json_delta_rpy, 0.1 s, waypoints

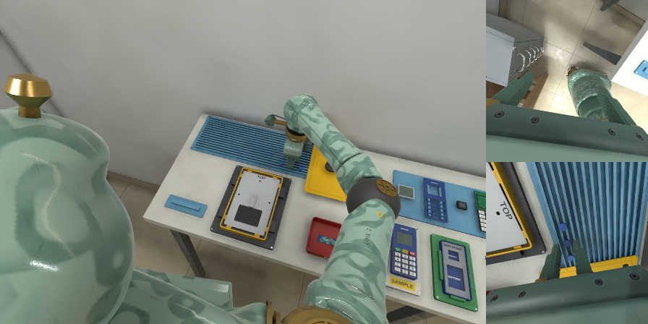R 596 -232 38, -1 0 -100, 98 -18 -1, 22. L 388 323 132, 0 0 -100, 0 -100 0, 110. Base. Camera 64 -167 751, 58 9 -81, 14 -99 -1

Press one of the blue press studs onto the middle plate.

{"right": {"position": {"x": 0.0, "y": 0.0, "z": -14.0}, "rotation": {"roll": -0.1, "pitch": -0.2, "yaw": -0.2}}, "left": {"position": {"x": -0.5, "y": -0.5, "z": -0.3}}, "base": {"forward": -0.4, "left": 0.0, "turn_left": 0.0}}
